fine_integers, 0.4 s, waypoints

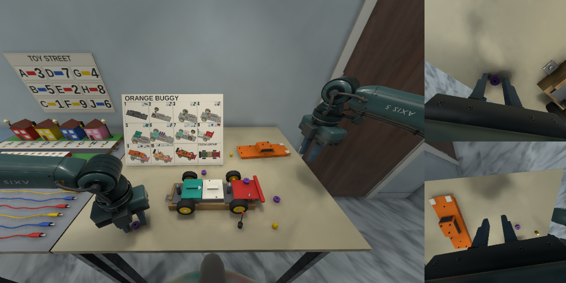R 481 -317 135, 1 0 -100, -99 -15 -1, 27. L 314 221 17, 0 0 -100, 44 -90 0, 33. Base. Head 0 35. Camera 117 0 440, 82 0 -57, 0 -100 0
48062,-31680,13483,-23810,20394,-49,2663,31386,22057,1725,30576,7150,16,3325,0,0,0,9,6096

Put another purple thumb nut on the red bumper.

48062,-31684,13481,-23810,20396,-49,2663,31372,22060,1752,30574,7154,15,982,-3,-1,0,38,6104
